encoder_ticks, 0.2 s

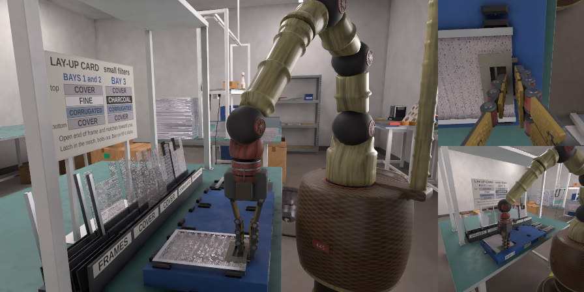R joints -3 11 37 91 0 41 -36, 572 31 813, -1 0 -100, -62 78 1, 12. Torso joints 109. Base. Camera 1003 461 1152, -63 -76 -17, -77 64 -2
2013,2175,2471,3078,2052,2519,1644,12,109,0,0,2048

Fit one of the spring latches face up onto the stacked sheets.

2013,2165,2463,3080,2052,2535,1643,12,109,0,0,2048
